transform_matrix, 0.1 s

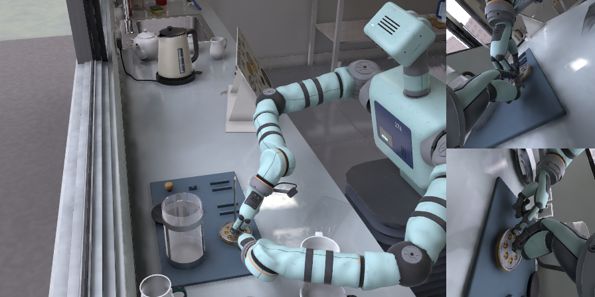R 601 75 37, 34 -29 -90, 64 77 0, 0, tips 14 36 103, 18 41 103, 5 51 106. L 602 158 9, -2 -34 -94, -15 93 -33, 0, tips 28 -66 79, 25 -93 102, 5 -34 54. Base. Camera 866 1031 889, -20 -83 -52, -97 25 -2
right matrix: -0.688 0.642 0.338 0.601 0.575 0.767 -0.286 0.075 -0.443 -0.003 -0.897 0.037; gripper: 0.000; thumb: 0.014 0.036 0.103; index: 0.018 0.041 0.103; middle: 0.005 0.051 0.106
left matrix: -0.989 -0.145 -0.018 0.602 -0.130 0.933 -0.337 0.158 0.066 -0.331 -0.941 0.009; gripper: 0.000; thumb: 0.028 -0.066 0.079; index: 0.025 -0.093 0.102; middle: 0.005 -0.034 0.054
base: 0.000 0.000 0.000

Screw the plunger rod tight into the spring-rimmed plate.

right matrix: -0.361 0.915 0.181 0.603 0.814 0.404 -0.418 0.075 -0.455 -0.004 -0.890 0.038; thumb: 0.014 0.044 0.099; index: 0.018 0.039 0.102; middle: 0.004 0.039 0.100
left matrix: -0.989 -0.144 -0.019 0.603 -0.130 0.937 -0.324 0.159 0.065 -0.318 -0.946 0.006; thumb: 0.028 -0.067 0.078; index: 0.024 -0.085 0.104; middle: 0.005 -0.033 0.054
